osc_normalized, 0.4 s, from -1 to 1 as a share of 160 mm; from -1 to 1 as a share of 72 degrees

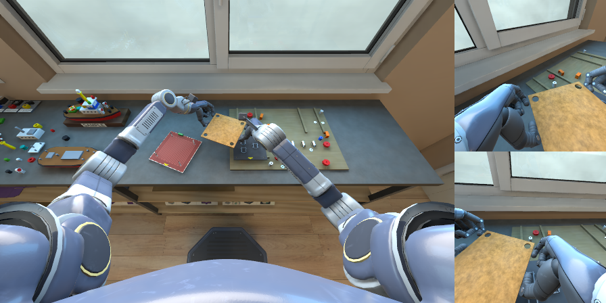R 553 -69 78, 22 48 -85, 91 -41 1, 21, tips 17 22 106, 17 71 108, 6 44 74, -10 40 66, -22 39 60. L 630 74 78, -19 -49 -85, -93 36 0, 20, tips 17 -22 106, 17 -72 108, 6 -43 74, -10 -40 66, -21 -39 60. Base. Head 0 57. Camera 105 -1 630, 54 0 -84, 0 -100 0

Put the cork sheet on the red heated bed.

[0.002, 0.001, -0.001, 0.000, 0.000, 0.000, 0.58, 0.000, 0.000, 0.000, 0.000, 0.000, 0.000, 0.000, 0.000, 0.000, 0.000, 0.000, 0.000, 0.000, 0.000, 0.000, 0.002, 0.001, -0.001, 0.000, 0.000, 0.000, 0.55, 0.000, 0.000, 0.000, 0.000, 0.000, 0.000, 0.000, 0.000, 0.000, 0.000, 0.000, 0.000, 0.000, 0.000, 0.000, -0.006, 0.105, -0.001, 0.000, 0.000]
